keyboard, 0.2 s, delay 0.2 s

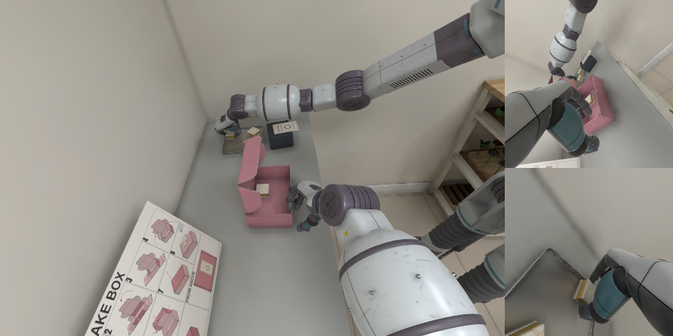R -237 717 1008, 11 88 46, -97 0 22, 29, tips 21 24 153, 22 93 155, 9 54 88. L 33 600 393, -42 91 2, 10 6 -99, 50, tips 22 -23 153, 30 -93 154, 6 -93 154. Base. Camera 1549, -12 69 71, 99 17 0

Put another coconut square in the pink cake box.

R> r19 x16
